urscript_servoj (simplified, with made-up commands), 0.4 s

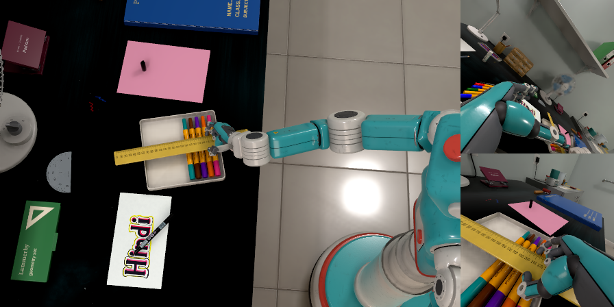R joints 63 15 -40 55 -4 -71 114, 547 -185 796, 58 15 -80, 25 -97 0, 20, tips 11 9 73, 11 48 74, 4 30 42, -7 28 37, -14 27 34. L joints 15 29 41 125 86 -64 74, 345 236 1006, 42 -89 17, -91 -41 11, 63, tips 10 8 81, 14 -69 82, 3 -70 83, -8 -70 80, -19 -69 68. Torso joints 253. Camera 483 373 2136, 1 -37 -93, -100 -7 2
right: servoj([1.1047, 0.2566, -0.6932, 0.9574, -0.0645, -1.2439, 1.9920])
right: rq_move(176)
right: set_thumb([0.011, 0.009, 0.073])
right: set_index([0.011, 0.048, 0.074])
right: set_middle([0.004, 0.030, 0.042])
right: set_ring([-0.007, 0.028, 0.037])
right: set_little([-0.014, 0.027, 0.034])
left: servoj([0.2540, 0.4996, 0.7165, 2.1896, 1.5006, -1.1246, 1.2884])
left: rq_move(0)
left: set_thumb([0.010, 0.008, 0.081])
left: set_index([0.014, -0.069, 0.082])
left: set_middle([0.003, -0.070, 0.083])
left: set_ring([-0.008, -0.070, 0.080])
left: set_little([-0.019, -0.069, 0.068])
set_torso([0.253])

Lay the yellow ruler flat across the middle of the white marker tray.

right: servoj([1.1156, 0.2120, -0.7013, 0.8392, -0.1101, -1.1983, 2.0556])
right: rq_move(237)
right: set_thumb([0.011, 0.017, 0.071])
right: set_index([0.012, 0.041, 0.071])
